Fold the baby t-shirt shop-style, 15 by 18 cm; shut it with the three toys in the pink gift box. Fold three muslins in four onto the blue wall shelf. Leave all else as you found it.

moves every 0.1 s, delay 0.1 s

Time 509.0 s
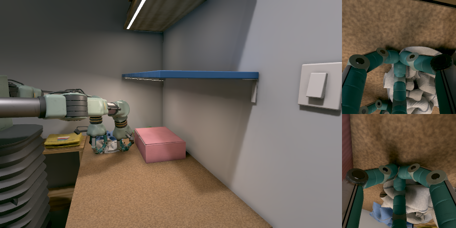C510 R439595516499593536402506482000t500489645i505503643m494505644e415528430 L407596508499600504415497553000t500509643i508497643m494498643e361534557

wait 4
R499496496500501500500 L500499499
R499493493499503501500 L500496499499502499500
R500487487498506502500 L500490498499505499500i478511484
R500482482498508503500 L500483498498508500500
R500477477497511503500 L501477497498510500500
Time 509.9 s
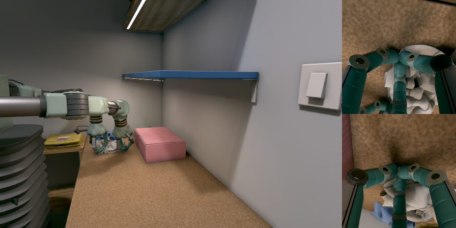C510 R439594514499594535401505486000t500489645i505503643m494505644e417526428 L408595508500600504417498555000t500508643i508496643m494498643e361533557

R499475475497512503500 L502474496498512500500
R500475473496513504500 L502474496498513499500
R500476472496512504500 L502475495498513500500
R500477472496512504500 L502477495499513500500
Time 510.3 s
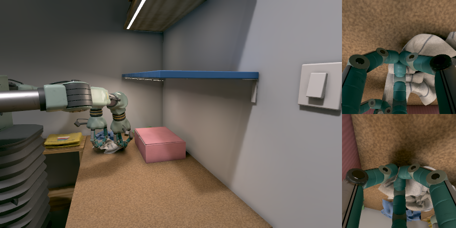C510 R439585506501595531400501501000t500489645i505503643m494505644e422517419 L409586506500600501426500567000t500508643i508496643m494498643e361528558

R499478471496511503500 L503478494500513500500
R500479470496511503500 L503479494500514500500
R500480469497511503500 L504479493500514500500
R500480469497510503500 L504480492500514500500
